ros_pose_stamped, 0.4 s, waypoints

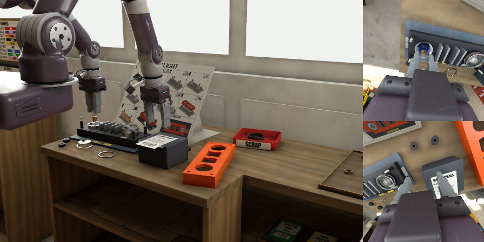R 453 -274 115, 11 -3 -99, -37 -93 -1, 67. L 525 32 111, 1 0 -100, -16 -99 0, 24. Base. Camera -675 -857 470, 88 39 -27, 40 -92 -1
right_pose: {position: {x: 0.4531, y: -0.2738, z: 0.1147}, orientation: {x: 0.981, y: -0.186, z: 0.057, w: 0.007}}
right_gripper: {position: 0.0667}
left_pose: {position: {x: 0.5252, y: 0.0323, z: 0.1111}, orientation: {x: 0.997, y: -0.082, z: 0.005, w: 0.001}}
left_gripper: {position: 0.0242}
base: {forward: 0.0000, left: 0.0000, turn_left: 0.000}

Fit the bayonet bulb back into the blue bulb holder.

right_pose: {position: {x: 0.4278, y: -0.3782, z: 0.1042}, orientation: {x: 0.894, y: -0.446, z: 0.028, w: 0.013}}
left_pose: {position: {x: 0.5256, y: 0.0315, z: 0.0930}, orientation: {x: 0.997, y: -0.078, z: 0.005, w: 0.001}}
left_gripper: {position: 0.0222}
base: {forward: 0.0002, left: 0.0005, turn_left: 0.000}
